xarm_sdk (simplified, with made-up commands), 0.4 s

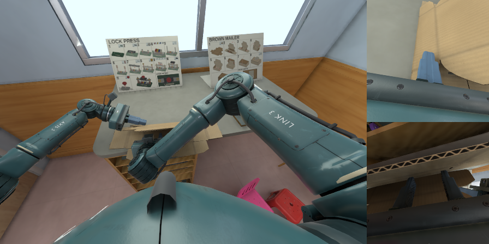R 438 78 17, 87 1 -49, -1 100 0, 49. L 502 120 47, -7 -91 -40, -100 8 -1, 0. Base. Head -7 46. Camera 108 -10 435, 69 -8 -72, -12 -99 0
right.set_servo_cartesian([438.0, 78.5, 17.2, -179.9, 60.4, -179.3])
right.set_gripper_position(380)
left.set_servo_cartesian([502.0, 120.2, 46.6, -178.8, -66.1, -95.5])
left.set_gripper_position(0)
base.move(0.0, 0.0, 0.0)
head.move(-7.0, 45.9)

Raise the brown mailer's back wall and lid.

right.set_servo_cartesian([402.5, 1.5, 30.4, -168.5, 59.3, -169.6])
right.set_gripper_position(249)
left.set_servo_cartesian([501.3, 119.4, 40.2, -179.8, -65.6, -94.8])
base.move(0.0, 0.1, 0.0)
